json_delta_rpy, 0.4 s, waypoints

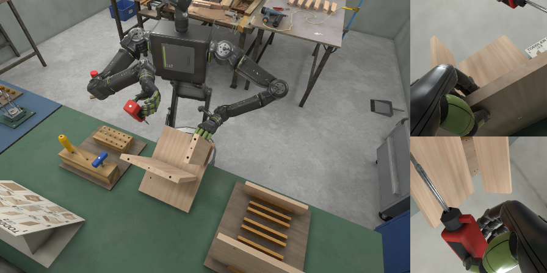R 524 -32 1181, 97 -24 7, 25 94 -22, 37, tips 16 18 125, 22 70 125, 4 69 125, -12 65 121, -27 66 109. L 470 167 964, 78 -34 -53, -52 14 -84, 11, tips 17 -33 123, 20 -59 125, 6 -59 125, -13 -59 121, -28 -59 109. Base. Camera 1086 289 1778, -63 -8 -77, -19 98 6

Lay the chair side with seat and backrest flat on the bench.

{"right": {"position": {"x": 22.6, "y": -89.7, "z": -16.1}, "rotation": {"roll": 8.9, "pitch": 13.6, "yaw": -5.1}, "grip": 0.23, "thumb": {"thumb_x": 0.8, "thumb_y": 19.3, "thumb_z": -4.1}, "index": {"index_x": -1.5, "index_y": -12.2, "index_z": -3.1}, "middle": {"middle_x": 0.2, "middle_y": -6.3, "middle_z": -1.6}, "ring": {"ring_x": -0.1, "ring_y": -1.3, "ring_z": 0.0}, "little": {"little_x": 0.0, "little_y": -0.6, "little_z": 0.0}}, "left": {"position": {"x": -42.1, "y": 6.4, "z": -80.2}, "rotation": {"roll": -4.0, "pitch": -17.0, "yaw": 0.9}, "grip": 0.00, "thumb": {"thumb_x": 5.6, "thumb_y": -47.0, "thumb_z": -29.5}, "index": {"index_x": -1.0, "index_y": 25.2, "index_z": -13.0}, "middle": {"middle_x": -0.7, "middle_y": 14.0, "middle_z": -6.6}, "ring": {"ring_x": 0.8, "ring_y": 6.5, "ring_z": -2.6}, "little": {"little_x": 0.1, "little_y": 3.1, "little_z": -0.8}}, "base": {"forward": -0.1, "left": -0.2, "turn_left": 0.0}}
